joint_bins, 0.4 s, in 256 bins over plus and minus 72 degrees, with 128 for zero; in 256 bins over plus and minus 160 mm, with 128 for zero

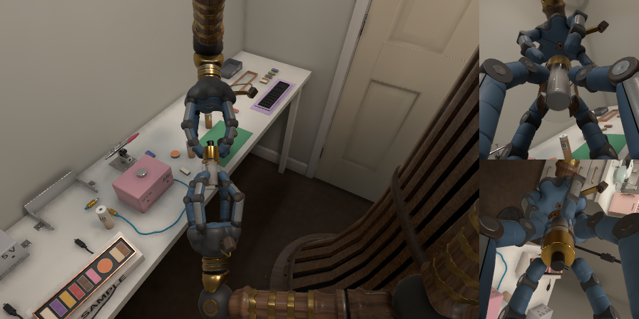R joints -38 105 139 116 100 94 49, 512 -7 1051, -16 80 -58, 63 53 56, 54, tips 0 -37 179, 37 0 178, 0 37 178, -36 0 179. L joints -38 -9 35 82 133 -89 7, 501 51 1009, 17 -80 57, -92 8 38, 38, tips 0 28 177, 29 0 178, 0 -29 178, -28 0 178. Torso joints 471. Base. Camera 395 495 1548, 6 -69 -72, -99 -12 3

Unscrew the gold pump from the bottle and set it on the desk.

130 130 130 128 126 125 192 70 128 128 128 128 128 128 128 128 128 128 128 128 135 129 122 128 127 127 56 30 128 128 128 128 128 128 128 128 128 128 128 128 127 128 128 128
